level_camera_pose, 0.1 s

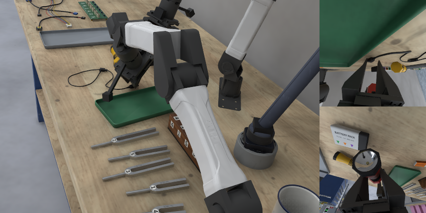R 49 458 1085, -30 95 -11, 80 19 -57, 32. L -31 550 954, 26 73 63, -81 -19 55, 28. Camera 567, 6 55 83, 99 -10 0
R512614521470595489580519443032 L492638488526573563419481555028

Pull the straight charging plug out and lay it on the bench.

R512614521470595489580519443022
